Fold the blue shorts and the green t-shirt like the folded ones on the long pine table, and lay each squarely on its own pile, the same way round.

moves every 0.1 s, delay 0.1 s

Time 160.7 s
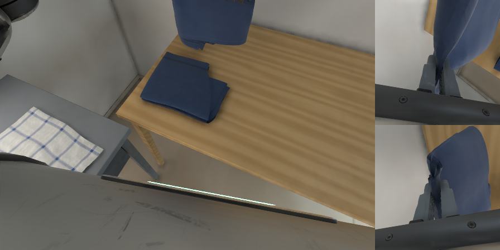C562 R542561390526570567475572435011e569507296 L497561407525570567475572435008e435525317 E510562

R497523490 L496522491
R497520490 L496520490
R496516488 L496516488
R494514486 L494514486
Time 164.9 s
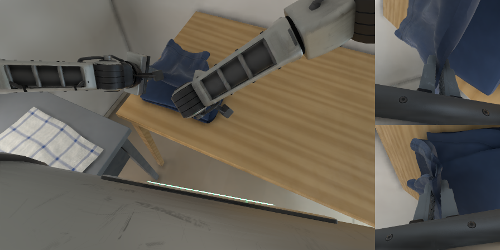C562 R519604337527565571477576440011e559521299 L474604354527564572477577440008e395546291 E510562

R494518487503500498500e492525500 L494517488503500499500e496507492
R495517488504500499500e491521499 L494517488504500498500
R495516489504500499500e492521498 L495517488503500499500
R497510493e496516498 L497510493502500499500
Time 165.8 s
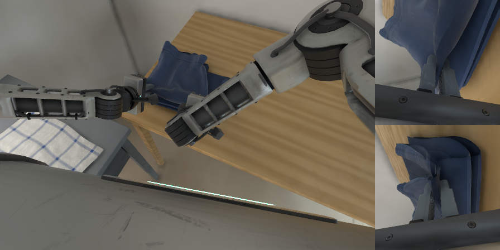C562 R516614330528559576479581445011e554535299 L471614347529559576479581445008e393551286 E510562

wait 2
R499502497 L498502497
R498503495500500500510 L497503495500500500510
L498501497500500500505
R500499500500500500510 L500498500500500500516
R501496503 L501495503
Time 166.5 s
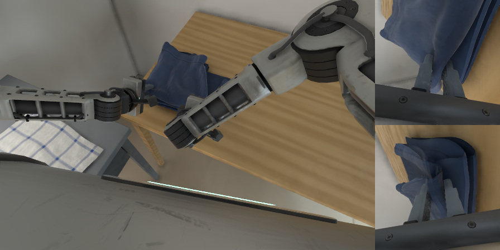C562 R515615329528559576479581445021e553536299 L470615346529559576479581445013e392551285 E510562

R501494504500500500514 L502494504500500500520
R501493504 L502493504
R502494504500500500510 L502493504500500500510
R502495503 L501494503
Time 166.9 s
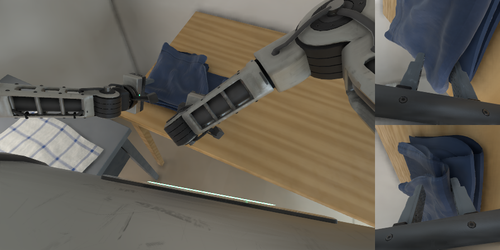C562 R516613330528559576479581445040e554534299 L471613347529559576479581445040e392550286 E510562

R500496499 L500496500
R496497492 L496497492
R492498484 L492499484
R489499476 L489500476
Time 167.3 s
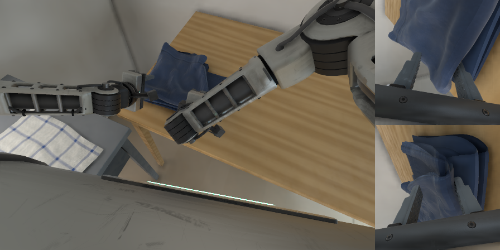C562 R516611329528559576479581445050e554533299 L470611347529559576480581445050e392549285 E510562

R488500473 L488499474
R489499477 L489499476
R492498482499500500500 L491498482499500501500
R499493489495500502500 L494493493495500502500
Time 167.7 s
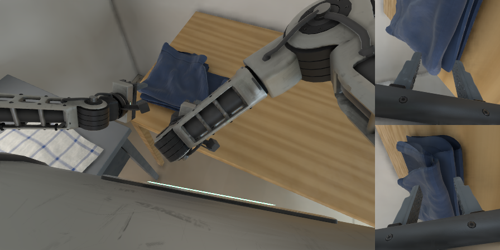C562 R511611319528559576479581445050e550535298 L466610336529559576480581445050e387547279 E510562

R506486494490500503500 L495486502491500504500
R515474497488500504500 L496474510488500505500
R522464496487500505500 L494465515486500505500
R527458496486500506500 L494459517486500505500
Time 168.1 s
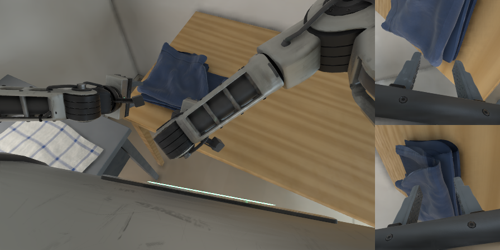C562 R513605316526568568476573436050e557529299 L463604336525568569476573436050e385541278 E510562

R529459496486500505500 L493460518486500505500
R530465497487500505500 L495466517487500504500
R530472499488501504500 L497473516489500504500
R532477502488501504500 L498477516490500504500
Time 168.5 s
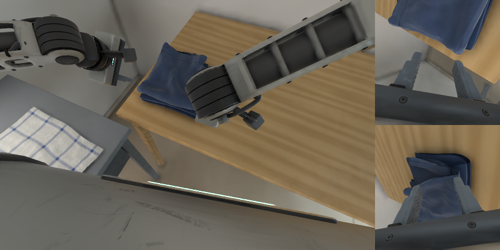C562 R525588314520582553471557423050e580515295 L460588344520582554471558423050e385533282 E510562

R534479504488500504500 L498479517491500503500e510488517
R537479505489500504500 L498480518491500503500e512488518
R538480506489500504500 L498480518492500503500
R538480506488500504500 L499480518492500503500
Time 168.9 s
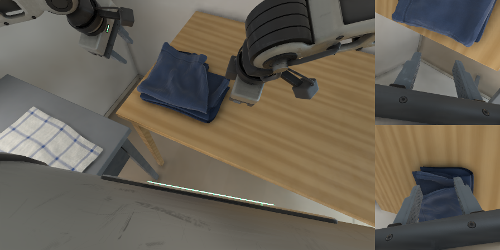C562 R539578315514591538468541415050e601509284 L459578351516589542468545416050e390528289 E510562

R535482505489500504500 L499481517492500503500
R522488503493500503500 L500488510495500502500
R508496501 L500496503498500501500
hold
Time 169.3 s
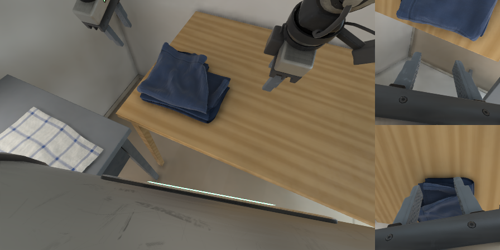C562 R553571317508597524465526410050e613508273 L459571358513594532466535412050e395526296 E510562

hold
hold
R500500500 L500500500
R494504509502499501490 L503505506501500500491
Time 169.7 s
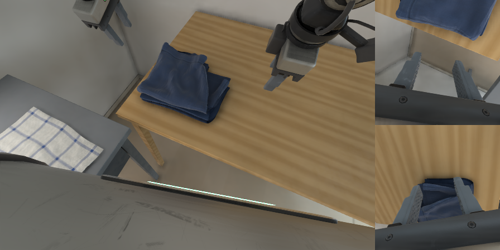C562 R553571317509597524466525410050e613508273 L459571358512594532466534412050e396526296 E510562

R482511526505498503500e486504516 L510513517
R474517538507498504484e479508523 L516520525501500499488
R470519543507498505500e477511524 L518522528502500499500
R470519543508497506491 L518521528502500499490
